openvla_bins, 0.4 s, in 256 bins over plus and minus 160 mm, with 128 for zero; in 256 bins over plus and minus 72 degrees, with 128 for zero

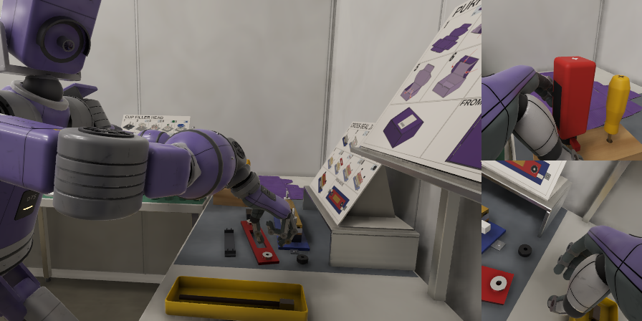R 70 179 661, -1 95 32, 100 3 -5, 31, tips 14 24 124, 23 69 125, 6 69 125, -10 40 66. L -71 48 1221, 65 73 22, -17 42 -89, 79, tips 15 0 124, 24 -94 125, 6 -94 125, -10 -40 66. Base. Camera 382, 2 -99 -16

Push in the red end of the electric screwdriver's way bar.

128 128 128 128 128 128 82 128 128 128 128 128 128 128 128 128 128 128 128 133 139 129 129 131 121 207 128 128 128 128 128 128 128 128 128 128 128 128 128 128 128
